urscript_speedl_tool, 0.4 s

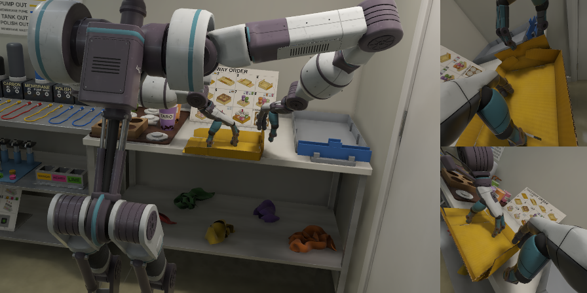R 223 544 1636, -9 98 20, -39 -22 89, 66, tips 22 15 154, 29 103 155, 6 101 155. L 49 632 1697, 0 100 1, -87 1 -50, 103, tips 21 3 153, 30 -119 155, 6 -120 153. Base. Camera 1452, 2 35 93, 100 -6 0

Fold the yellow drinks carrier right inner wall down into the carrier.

speedl(in_tool([-0.009, -0.004, 0.013, 0.01, 0.13, -0.55]), a=5) # right
rq_move(99) # right
set_thumb([0.001, -0.006, 0.000]) # right
set_index([0.000, 0.005, 0.000]) # right
set_middle([0.000, 0.006, 0.000]) # right
speedl(in_tool([0.000, 0.000, 0.000, 0.00, 0.00, 0.00]), a=5) # left
rq_move(37) # left
set_thumb([0.000, 0.000, 0.000]) # left
set_index([0.000, 0.000, 0.000]) # left
set_middle([0.000, 0.000, 0.000]) # left
set_base([0.000, 0.000, 0.000])
